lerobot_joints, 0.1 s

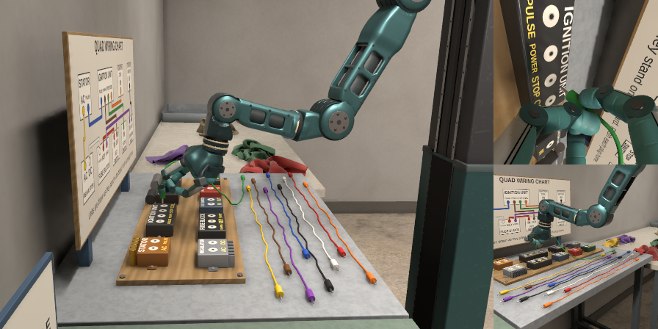R joints -10 23 81 2 -91 36, 630 49 973, 73 -23 -64, 54 -38 75, 11, tips 0 15 130, 11 7 151, -11 6 151. Torso joints 811. Base. Camera 551 1150 1310, -10 -97 -24, -100 9 3
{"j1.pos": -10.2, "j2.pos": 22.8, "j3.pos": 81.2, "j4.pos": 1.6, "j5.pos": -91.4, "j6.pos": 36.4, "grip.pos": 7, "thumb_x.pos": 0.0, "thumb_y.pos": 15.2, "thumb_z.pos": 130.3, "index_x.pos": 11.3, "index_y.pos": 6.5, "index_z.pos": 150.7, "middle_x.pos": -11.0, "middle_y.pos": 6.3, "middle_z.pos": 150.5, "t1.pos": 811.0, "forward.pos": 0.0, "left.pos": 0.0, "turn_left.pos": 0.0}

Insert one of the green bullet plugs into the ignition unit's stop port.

{"j1.pos": -10.2, "j2.pos": 22.8, "j3.pos": 81.4, "j4.pos": 1.6, "j5.pos": -91.5, "j6.pos": 36.4, "grip.pos": 0, "thumb_x.pos": 0.0, "thumb_y.pos": 15.1, "thumb_z.pos": 130.3, "index_x.pos": -4.9, "index_y.pos": -2.1, "index_z.pos": 140.0, "middle_x.pos": 5.0, "middle_y.pos": -2.9, "middle_z.pos": 139.9, "t1.pos": 810.9, "forward.pos": 0.0, "left.pos": 0.0, "turn_left.pos": 0.0}
